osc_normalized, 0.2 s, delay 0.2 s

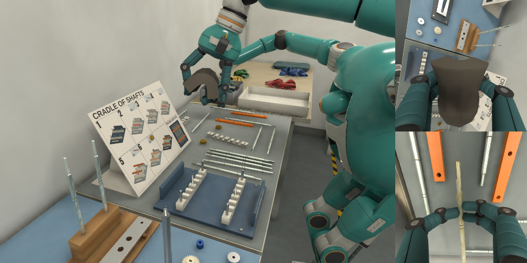R 548 -445 52, 3 -2 -100, 21 98 -1, 3, tips 0 -11 128, 12 9 129, -12 9 130. L 599 363 377, 39 9 -92, 92 -3 39, 25, tips 0 22 146, 12 -20 147, -12 -20 147. Base. Camera 541 923 554, 9 -90 -43, -99 -11 1

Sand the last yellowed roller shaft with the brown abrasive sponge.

[-0.058, 0.339, 0.064, -0.050, -0.157, 0.450, 1.00, 0.000, 0.000, 0.000, 0.000, 0.000, 0.000, 0.000, 0.000, 0.000, -0.098, -0.252, -0.201, -0.019, 0.206, 0.009, 0.66, 0.000, 0.000, 0.000, 0.000, 0.000, 0.000, 0.000, 0.000, 0.000, 0.000, 0.000, 0.000]
